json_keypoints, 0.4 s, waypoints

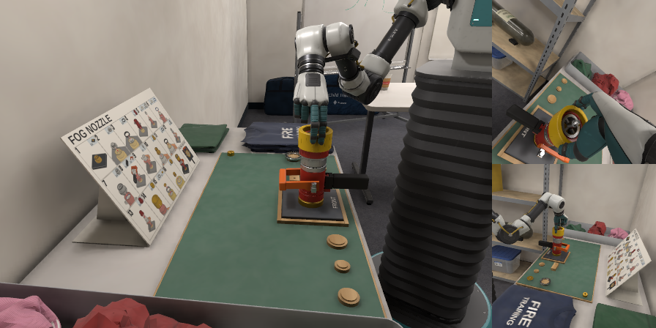R 532 -269 222, 0 0 -100, 86 51 0, 72, tips 16 5 125, 24 93 127, 6 92 125, -10 43 56, -22 42 51. Base. Camera 1241 59 490, -72 -55 -42, -60 80 -2
{"arm": {"points": [531.9, -268.8, 341.8, 492.7, -292.1, 221.6, 572.0, -245.0, 222.0], "thumb": [16.2, 5.2, 124.8], "index": [24.0, 92.6, 127.3], "middle": [5.6, 92.4, 124.7], "ring": [-9.7, 43.4, 55.6], "little": [-22.1, 41.9, 50.7]}, "base": [0.0, 0.0, 0.000]}

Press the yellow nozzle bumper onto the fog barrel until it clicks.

{"arm": {"points": [531.8, -267.2, 339.8, 481.3, -296.7, 220.0, 580.9, -237.2, 219.6], "thumb": [15.9, -17.1, 121.5], "index": [23.7, 102.5, 125.1], "middle": [5.2, 108.2, 124.6], "ring": [-9.7, 41.4, 59.6], "little": [-21.1, 39.9, 54.7]}, "base": [-0.2, -0.2, 0.000]}
